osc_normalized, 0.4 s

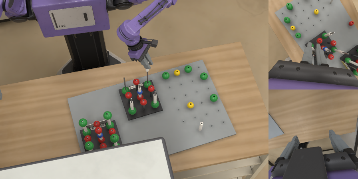R 528 -363 1089, 0 0 -100, 0 -100 0, 94. L 433 316 1029, 25 35 -91, 82 -58 0, 13. Base. Camera 1349 203 2542, -47 2 -88, 12 99 -4

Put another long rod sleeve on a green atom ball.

[0.000, 0.000, 0.000, 0.000, 0.000, 0.000, -1.00, 0.002, -0.001, -0.224, 0.000, 0.000, 0.000, 0.86, 0.000, 0.000, 0.000]
